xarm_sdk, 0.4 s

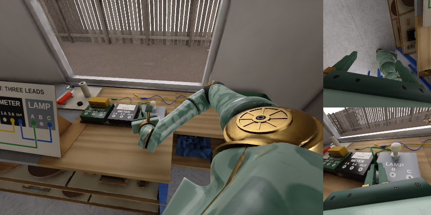R 496 -357 76, 77 -54 -34, -58 -82 0, 9. L 468 311 348, 0 0 -100, 0 -100 0, 110. Base. Head -52 41. Camera 147 -66 512, 47 -59 -65, -79 -62 0
right.set_servo_cartesian([496.3, -356.6, 75.7, -179.9, -70.3, -35.3])
right.set_gripper_position(72)
left.set_servo_cartesian([468.4, 310.5, 348.4, 180.0, 0.0, 0.1])
left.set_gripper_position(850)
base.move(0.0, 0.0, 0.0)
head.move(-51.8, 40.9)

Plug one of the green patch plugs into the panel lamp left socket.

right.set_servo_cartesian([496.2, -356.8, 68.5, -179.6, -70.4, -35.5])
right.set_gripper_position(4)
left.set_servo_cartesian([468.5, 310.3, 348.4, 180.0, 0.0, 0.1])
base.move(0.1, -0.1, 0.0)
